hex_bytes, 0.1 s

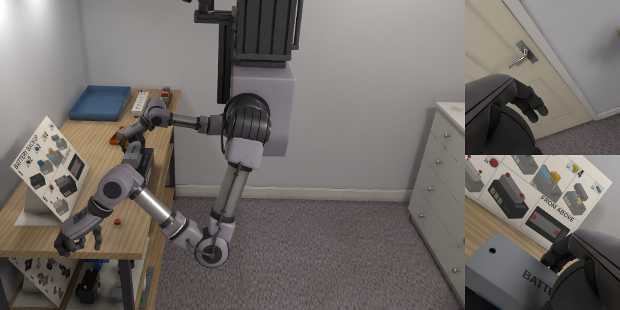R -388 953 1675, 0 100 0, -100 0 1, 52, tips 15 13 124, 24 81 126, 5 80 125, -12 42 56, -28 40 51. L -368 817 904, 1 100 0, 96 0 27, 60, tips 15 -9 124, 24 -84 125, 5 -84 125, -11 -40 66, -27 -37 59. Base. Camera 1099, 2 50 87, 100 -4 0

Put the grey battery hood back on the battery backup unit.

80680283D8008008009BA8008008008008008008008008008008008008008008008008008008008008005FC800800800800800800800800800800800800800800800800800800
